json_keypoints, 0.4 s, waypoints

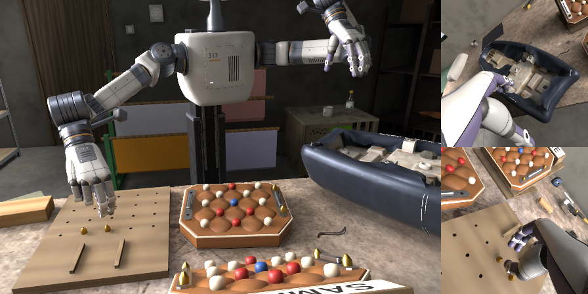R 620 -497 82, 0 0 -100, 98 19 0, 23, tips 15 28 125, 24 66 126, 6 65 125, -10 40 66, -22 39 59. L 541 188 311, 0 0 -100, -100 0 0, 96, tips 15 12 123, 21 -106 124, 4 -106 125, -13 -107 122, -28 -104 102. Base. Camera 1253 -477 436, -86 35 -36, 38 92 -2
{"right": {"points": [619.6, -496.4, 201.7, 599.0, -500.7, 81.6, 641.0, -492.4, 81.8], "thumb": [14.8, 27.9, 124.5], "index": [23.5, 66.1, 125.5], "middle": [6.2, 65.4, 125.0], "ring": [-10.2, 40.2, 66.3], "little": [-21.6, 39.4, 59.4]}, "left": {"points": [540.8, 188.5, 430.7, 482.7, 188.4, 310.7, 598.7, 188.4, 310.7], "thumb": [15.1, 12.0, 123.1], "index": [21.1, -105.7, 124.2], "middle": [4.0, -106.2, 125.3], "ring": [-12.5, -106.9, 121.5], "little": [-28.1, -104.4, 102.2]}, "base": [0.0, 0.0, 0.000]}

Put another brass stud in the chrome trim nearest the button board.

{"right": {"points": [618.6, -498.3, 151.4, 597.5, -501.9, 31.3, 640.0, -494.4, 31.4], "thumb": [14.7, 28.0, 124.5], "index": [23.8, 66.3, 125.5], "middle": [6.4, 64.9, 125.2], "little": [-21.4, 39.4, 59.5]}, "left": {"points": [541.2, 188.7, 430.4, 483.1, 188.6, 310.5, 599.1, 188.7, 310.4]}}
